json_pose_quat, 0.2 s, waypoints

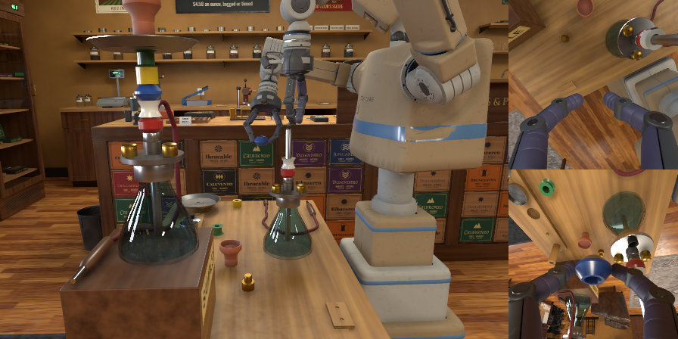R 391 -52 300, 14 48 -87, -96 28 0, 38, tips 0 -28 146, 0 27 146. L 327 205 385, 0 0 -100, -45 -89 0, 22, tips 0 20 146, 0 -19 147. Base. Camera 444 1052 462, -3 -97 -22, -100 3 -1
{"right": {"position": [0.391, -0.052, 0.300], "rotation": [0.209, -0.579, 0.773, 0.154], "gripper": 0.038, "thumb": [0.000, -0.028, 0.146], "index": [0.000, 0.027, 0.146]}, "left": {"position": [0.327, 0.205, 0.385], "rotation": [0.001, 0.973, -0.232, -0.001], "gripper": 0.022, "thumb": [0.000, 0.020, 0.146], "index": [0.000, -0.019, 0.147]}, "base": [0.000, 0.000, 0.000]}

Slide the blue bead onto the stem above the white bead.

{"right": {"position": [0.371, -0.004, 0.356], "rotation": [0.192, -0.645, 0.719, 0.174], "gripper": 0.023, "thumb": [0.000, -0.014, 0.142], "index": [0.000, 0.007, 0.140]}, "left": {"position": [0.326, 0.204, 0.385], "rotation": [0.002, 0.973, -0.232, -0.001], "gripper": 0.023, "thumb": [0.000, 0.019, 0.146]}, "base": [0.000, 0.000, 0.001]}
